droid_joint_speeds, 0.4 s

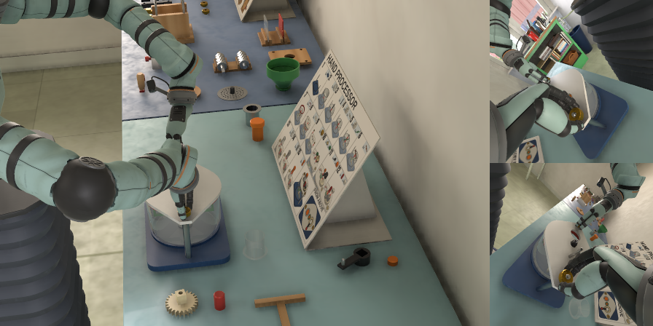R joints 66 56 -86 104 98 -37 -12, 415 -105 138, 0 -1 -100, 22 98 -1, 20, tips 13 24 104, 20 57 106, 5 56 105. L joints 62 51 -77 94 124 -59 -47, 414 108 137, 1 1 -100, 21 98 1, 20, tips 11 -23 104, 20 -55 106, 4 -56 105. Torso joints 373. Base. Camera 401 -1394 1082, 9 83 -55, 99 -13 -4

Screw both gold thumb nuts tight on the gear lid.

[-0.65, -0.15, 0.65, 0.53, -1.85, -1.24, 3.32, 0.93, 0.000, 0.000, 0.000, 0.000, 0.000, 0.000, 0.000, 0.000, 0.000, 0.21, -0.52, -0.02, -0.73, 0.77, -1.49, -1.11, 0.94, 0.003, 0.000, 0.000, 0.000, 0.000, 0.000, 0.000, 0.000, 0.000, 0.003, 0.000, 0.000, 0.000]
